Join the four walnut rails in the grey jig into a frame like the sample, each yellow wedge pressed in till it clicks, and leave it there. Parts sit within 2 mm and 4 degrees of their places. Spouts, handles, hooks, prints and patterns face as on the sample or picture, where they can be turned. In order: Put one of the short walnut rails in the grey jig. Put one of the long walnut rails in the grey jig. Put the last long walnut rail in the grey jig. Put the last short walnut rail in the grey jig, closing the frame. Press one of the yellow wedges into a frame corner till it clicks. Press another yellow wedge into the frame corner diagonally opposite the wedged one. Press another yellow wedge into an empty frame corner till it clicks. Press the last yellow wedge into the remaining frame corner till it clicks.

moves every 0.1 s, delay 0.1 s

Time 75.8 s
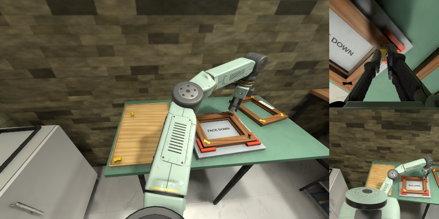C539 R593601374500600500559500581012e518554326

R500510501500500499500
R500507500
R500506500
hold
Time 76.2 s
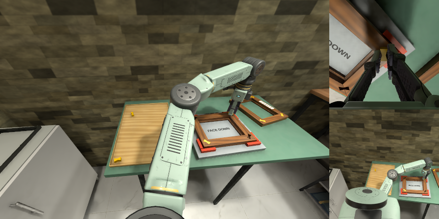C539 R593605374501600500559500581012e517556327

R500502500
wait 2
R500500500500500500510
R500499500500500500506
hold
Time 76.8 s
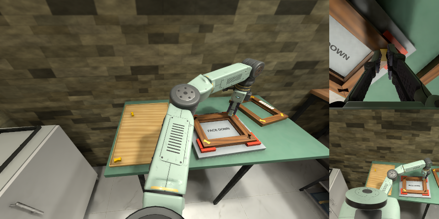C539 R593606374501600500559500581012e517556327

hold
hold
hold
hold
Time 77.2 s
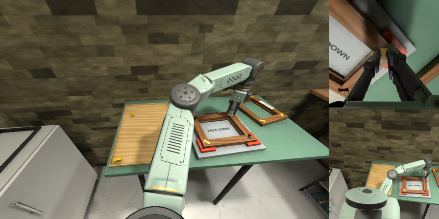C539 R593605374501600500559500581017e517556327

hold
R500499500
R500495500500500501500
R500493500500500501482
hold
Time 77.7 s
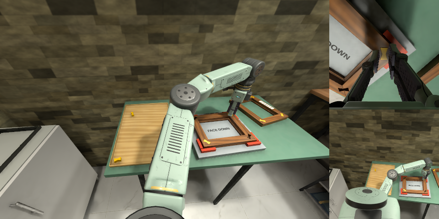C539 R593604374500600500559500581018e518555326

R500501500
R500506500
R500511500
R500515500
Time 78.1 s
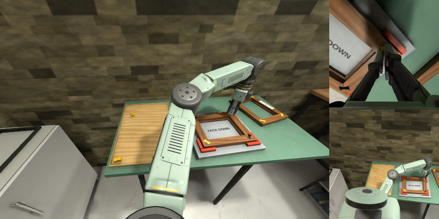C539 R594605374500600500559500581000e518556327

R500516500
R500521500
R500524500
hold
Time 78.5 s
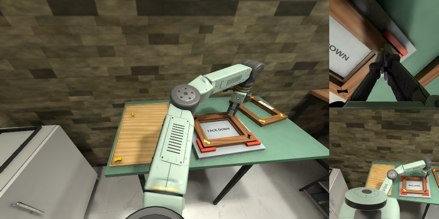C539 R594607375501600501559499581000e517557328

hold
R500514500
R498502501499500501520
R485488501
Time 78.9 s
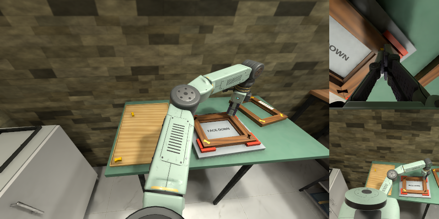C539 R594606375500600500559500581000e517556327

R468475503500501500500
R450476504500504500500e453489503
R439488504500506500500
R434499505499507500500
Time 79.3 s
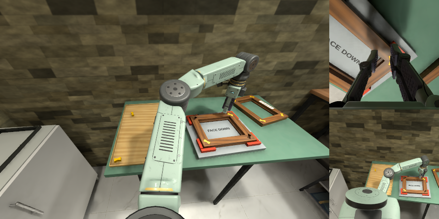C539 R578599375500600500562500579026e499552328

R433500504499508500500
R433500504499509500500
R431500505500509501500
R431500505500509501500
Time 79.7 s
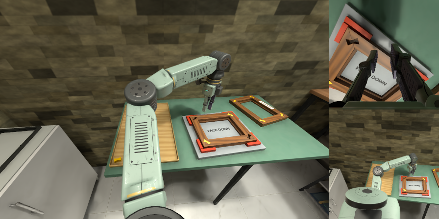C539 R554599377501600500569499572026e481552326

R432500505499508501500
R433500505499508500500
R433501505499508500500
R432501505500509501500e461507480
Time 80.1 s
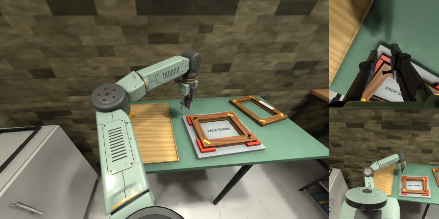C539 R522599379501600500579499562026e455553316

R432500505500509501500
R433500504499508500500
R433500504499508500500
R434501504500508501500
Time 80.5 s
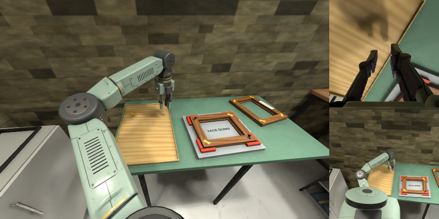C539 R497599380500600500585500553026e444555310

R433502505500508501500
R433506505500508500500
R437510505500508500500
R450515503500506501500
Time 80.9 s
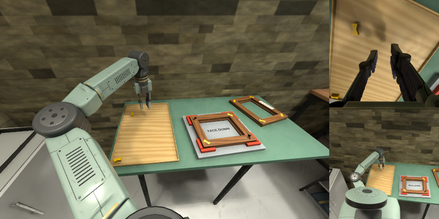C539 R467600382501600500591499541026e433558300

R463519502500503501500
R479519502
R490515501
R498508501
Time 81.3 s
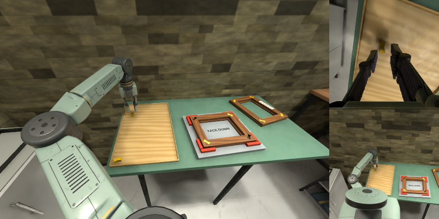C539 R453607383501600500593500538026e430561297

R501503500
hold
hold
R500506500
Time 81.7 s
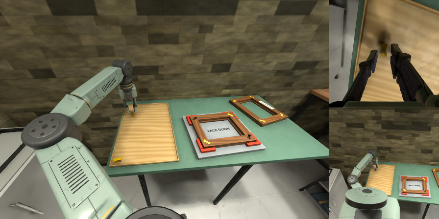C539 R453609383500600500593500538026e430562297

R500511500
R500513500
R500509500500501500481
R500505500
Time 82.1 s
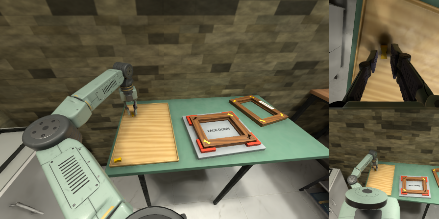C539 R453612383500600500593500538026e429564297

hold
hold
hold
hold
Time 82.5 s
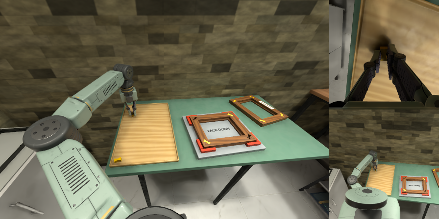C539 R453614383500600500593500537013e429564297

hold
R500491500
R502480500
R512467498500503500500
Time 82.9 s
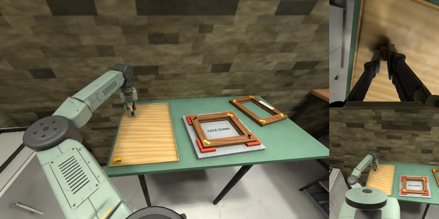C539 R453611383500600500593500537012e430563297

R524462495500507500500e508485504
R541469492500513500500
R553482490500518500500
R560492489500521500500
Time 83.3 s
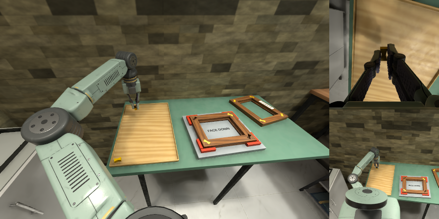C539 R465598381500600500597500524012e433557300

R560498488499521500500
R561500488499521499500
R560500488500521499500
R560500488500521499500
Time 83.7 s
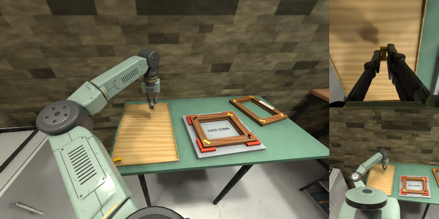C539 R491597376500600500600500494012e440556306

R562500488500522500500
R561500489500521500500
R561501488500521500500
R558501489500520499500
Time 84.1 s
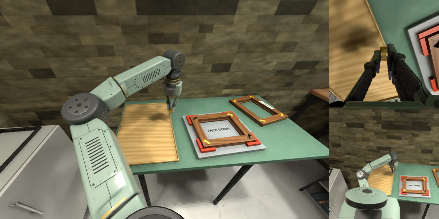C539 R516597371499600500593501464012e451555315

R555502489500519499500e533503520
R547503491500514499500e529506517
R536505493500508500500e523504512
R523506496500504500500
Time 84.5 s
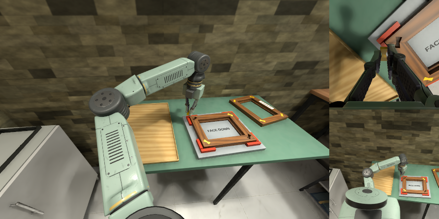C539 R537598367500600500582500443012e463557322

R513506497
R505504499
hold
hold
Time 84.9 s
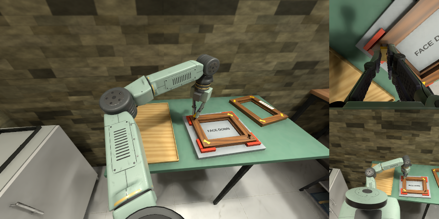C539 R543600366500600500581500441012e466557323

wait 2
R500506500
R500511500
R500512500499500500500
R500509500
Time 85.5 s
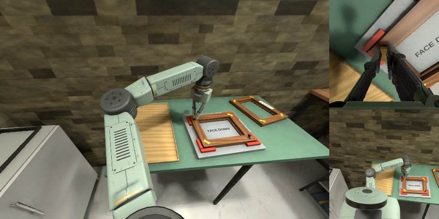C539 R543603366500600500581500441012e465559323

R500507500
R500507500
hold
hold
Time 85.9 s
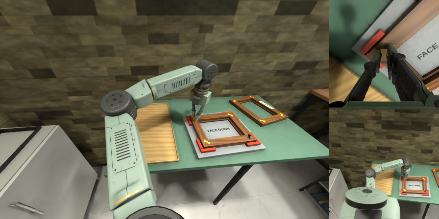C539 R543606366500600499581500441012e465560323

hold
R500500500500500500510
R500500500500500500506
hold
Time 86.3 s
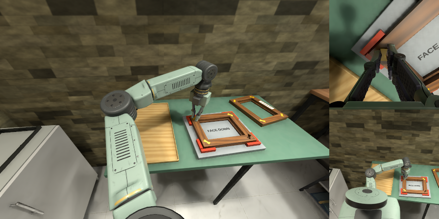C539 R543606366500600499581500441017e465560323

hold
R500499500
R500497500
R500494500501500500482
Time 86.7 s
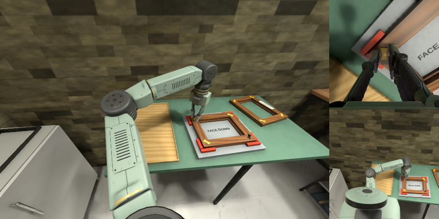C539 R543605366500600499581500441018e465560323

R500495500
hold
R500503500
R500508500
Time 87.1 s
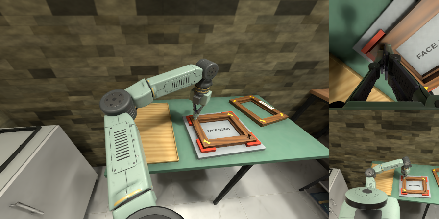C539 R543604366500600500581500441000e465559323

R500512500
R499513500
R499515500
R499519500
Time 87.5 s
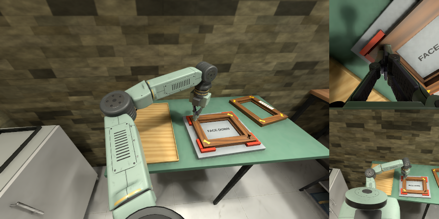C539 R543607367500600501581500441000e465561324

R500520500
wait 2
R499511500
R497500499500500500520
R487487492500501500500
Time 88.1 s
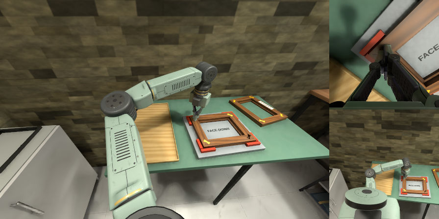C539 R543606366500600500581500441000e465560323

R475476484500502500500
R461477476500506500500e463482476
R451489470500509500500e452485467
R446497467499511500500e448495463
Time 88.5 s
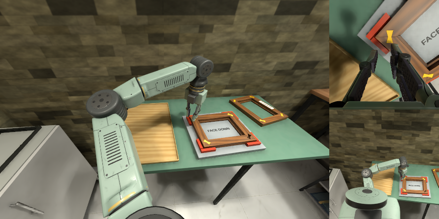C539 R533599360500600500578500438026e456556318

R445499467499512500500
R444500467499513500500e452503456
R445501466499513500500e456496449
R446500466499513501500e460499447
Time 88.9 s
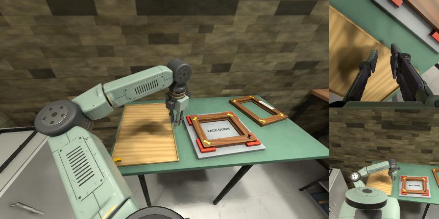C539 R511599347501600501567500426026e435555301

R444500466499513501500e463499442
R444500466499513500500e468500439
R445500467499513500500e472502437
R446501467499513501500e478500434
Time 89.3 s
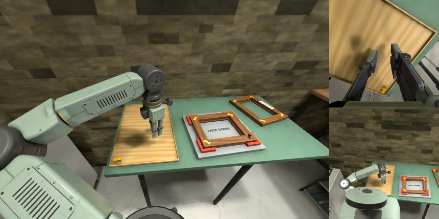C539 R488599332501600501552500415026e419555276

R446502467499512501500e485496431
R446506467499512501500e490499431
R451509470499511500500e493509440
R460515476499508500500e498505450
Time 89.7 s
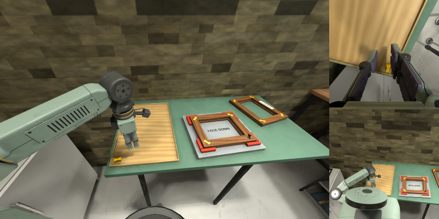C539 R466600319500600501536501407026e412555248

R472519483499505500500e501502463
R484517490
R492514495500501501500
R498507499
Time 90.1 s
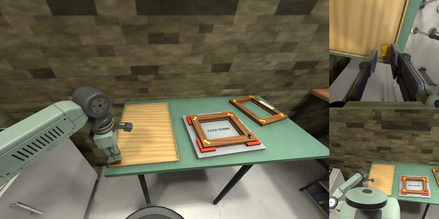C539 R453606311501600500528500404026e411558232

hold
hold
R500506500
R500511500
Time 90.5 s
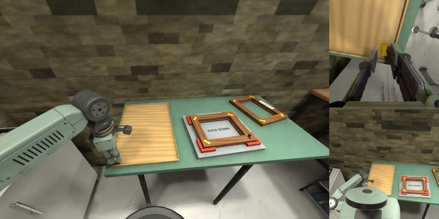C539 R453608310500600500528500404026e411559231

R500512500
R500509501500500500481
R501505500
R501503500
